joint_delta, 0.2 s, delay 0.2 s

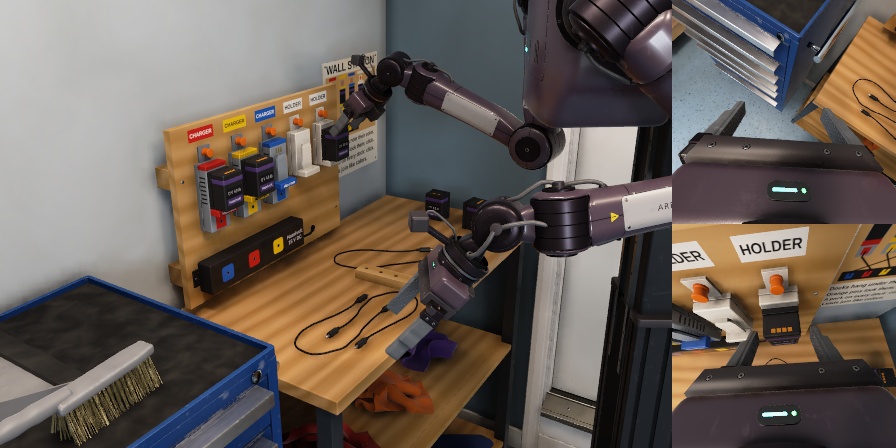R joints -3 0 33 117 -11 -70 11, 500 -466 323, 58 -36 -73, -52 -86 1, 74. L joints -46 1 20 133 -28 -43 20, 367 307 225, 65 -1 -76, 1 -100 1, 110. Torso joints 944. Base. Camera 363 1141 719, 10 -92 -37, -100 -9 -3

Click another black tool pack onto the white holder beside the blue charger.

R333570439648666443591504 L500499498501503498498500 B500500500
